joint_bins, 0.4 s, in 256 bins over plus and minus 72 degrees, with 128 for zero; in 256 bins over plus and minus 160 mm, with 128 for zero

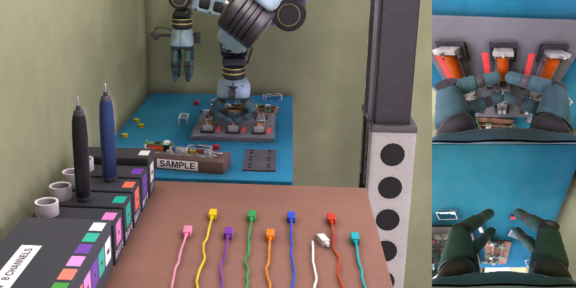R joints 8 2 3 94 1 -103 87, 440 -267 97, 0 -1 -100, 0 -100 1, 31, tips 18 -24 131, 19 24 131, -19 24 131, -19 -23 131. L joints 38 18 -95 94 -142 69 85, 276 -19 18, 1 -13 -99, 100 1 1, 4, tips 19 9 107, 19 -12 106, -19 -6 107, -19 6 107. Torso joints 905. Base. Camera 160 1763 526, 9 -95 -30, -100 -9 0

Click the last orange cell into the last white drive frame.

128 128 128 129 128 128 128 71 128 128 128 128 128 128 128 128 128 128 128 128 129 129 129 132 128 130 129 16 128 134 128 128 120 129 128 124 130 128 132 130 128 128 128 128
